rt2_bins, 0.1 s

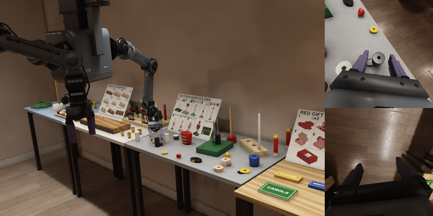R 349 -417 1160, 0 0 -100, 0 100 0, 94. L 135 442 839, 45 -62 -64, -81 -59 0, 58. Base. Camera 1230 -1268 1532, -50 83 -23, 86 50 -7

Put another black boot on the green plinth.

0 128 128 128 128 128 128 0 128 128 124 127 128 129 98 128 128 128
